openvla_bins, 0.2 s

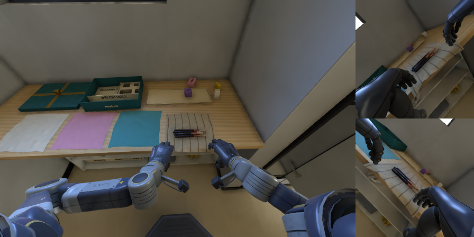R 161 165 586, -7 43 90, -26 -88 40, 64, tips 15 8 124, 21 86 125, 4 86 125, -13 87 122, -27 89 109. L -41 174 577, 5 43 90, -20 89 -41, 64, tips 15 -7 124, 21 -86 125, 4 -86 126, -13 -87 121, -28 -88 109. Base. Camera 1416, 0 -67 -74

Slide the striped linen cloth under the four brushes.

128 127 141 142 127 133 168 128 128 128 128 128 128 128 128 128 128 128 128 128 128 128 125 126 141 142 127 122 170 128 128 128 128 128 128 128 128 128 128 128 128 128 128 128 128 128 128
